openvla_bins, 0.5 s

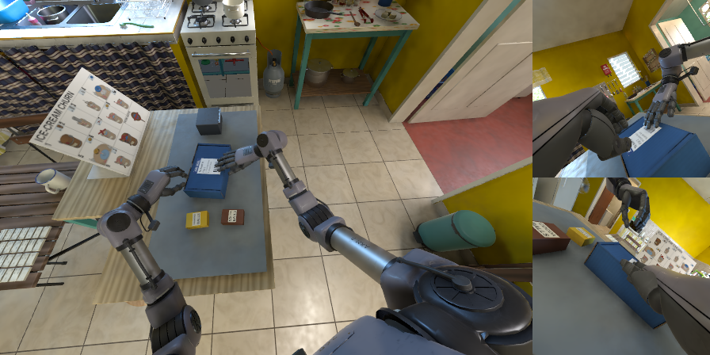R -108 -31 792, -23 47 85, -97 0 -26, 32, tips 56 104 74, 31 145 94, 5 157 98, -20 146 95, -44 122 85. L -297 10 633, 35 -11 93, -25 95 20, 15, tips 14 -32 124, 22 -62 125, 5 -61 125, -12 -62 122, -31 -62 110. Base. Camera 725, 0 -47 -88

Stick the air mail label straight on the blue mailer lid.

134 129 128 128 128 128 44 128 128 128 128 126 130 128 127 130 129 127 130 128 128 128 128 128 128 128 128 128 39 128 128 128 128 128 128 128 128 128 128 128 128 128 128 128 128 128 128
